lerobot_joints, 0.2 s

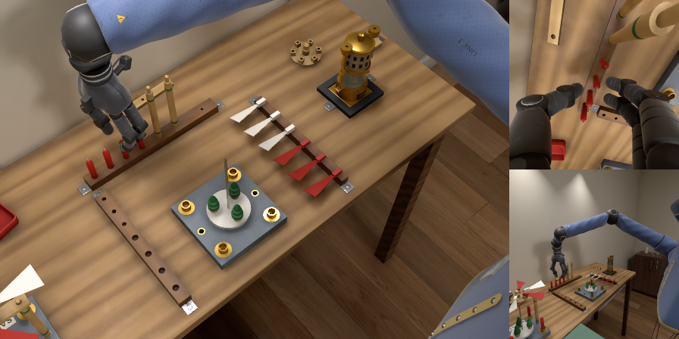R joints 120 -3 -130 69 -62 43 -25, 896 109 952, -2 -1 -100, -99 -12 2, 34, tips 0 -29 177, 15 28 178, -15 27 178. Torso joints 554. Base. Camera 193 506 1972, 35 -42 -84, -76 -64 0
{"j1.pos": 119.9, "j2.pos": -3.3, "j3.pos": -129.6, "j4.pos": 68.9, "j5.pos": -62.3, "j6.pos": 43.0, "j7.pos": -24.9, "grip.pos": 22, "thumb_x.pos": 0.0, "thumb_y.pos": -29.1, "thumb_z.pos": 176.7, "index_x.pos": 15.2, "index_y.pos": 27.7, "index_z.pos": 178.1, "middle_x.pos": -15.2, "middle_y.pos": 27.1, "middle_z.pos": 177.9, "t1.pos": 553.8, "forward.pos": 0.0, "left.pos": 0.0, "turn_left.pos": 0.0}

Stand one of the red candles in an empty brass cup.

{"j1.pos": 119.1, "j2.pos": -3.1, "j3.pos": -129.4, "j4.pos": 69.3, "j5.pos": -61.8, "j6.pos": 41.8, "j7.pos": -24.4, "grip.pos": 22, "thumb_x.pos": 0.0, "thumb_y.pos": -28.8, "thumb_z.pos": 176.6, "index_x.pos": 15.2, "index_y.pos": 27.8, "index_z.pos": 178.1, "middle_x.pos": -15.2, "middle_y.pos": 27.1, "middle_z.pos": 178.0, "t1.pos": 553.8, "forward.pos": 0.0, "left.pos": 0.0, "turn_left.pos": 0.0}
